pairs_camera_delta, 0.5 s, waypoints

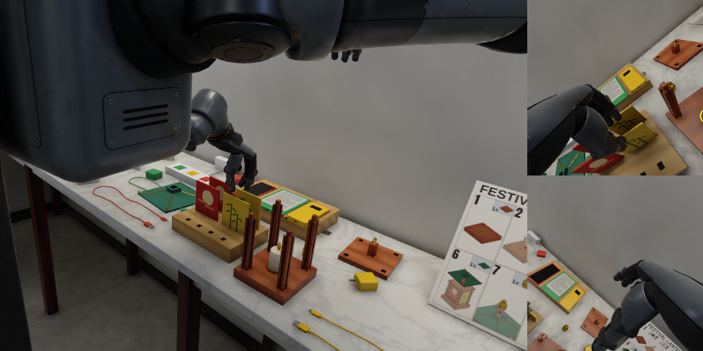R 137 -251 772, -10 93 36, 53 -26 81, 96, tips 17 -13 122, 29 106 123, 6 107 125, -18 107 121. L -61 23 928, -11 93 36, -63 22 -74, 27, tips 16 -25 123, 25 -68 124, 6 -68 125, -13 -40 66. Base. Camera 537, 10 -93 -36

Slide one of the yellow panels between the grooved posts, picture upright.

R: position x=+0 y=+0 z=+0 | L: position x=-5 y=+42 z=+17 rotation rx=+0.0 ry=-0.1 rz=+0.0 grip=-8 thumb thumb_x=+1 thumb_y=-5 thumb_z=+0 index index_x=+0 index_y=+3 index_z=+0 middle middle_x=+0 middle_y=+3 middle_z=+0 ring ring_x=+0 ring_y=+0 ring_z=-1 | base forward=+0 left=+0 turn_left=+0.0
